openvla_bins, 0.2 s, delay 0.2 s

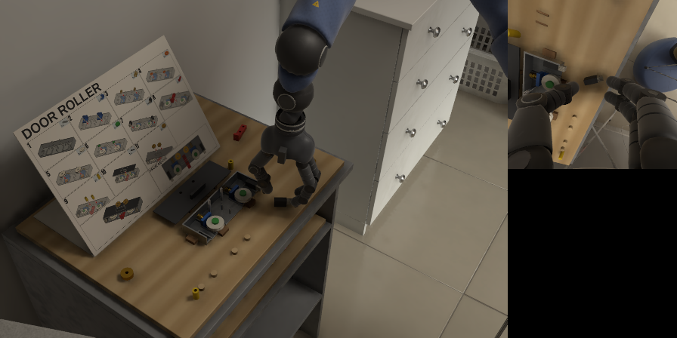R 63 46 1330, -4 72 69, 95 24 -20, 45, tips 0 -35 177, 15 33 178, -15 33 179. Base. Camera 1023, 0 -72 -69

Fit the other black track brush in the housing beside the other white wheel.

128 136 136 128 127 127 76 128 128 128 128 128 128 128 128 128 128 128 128
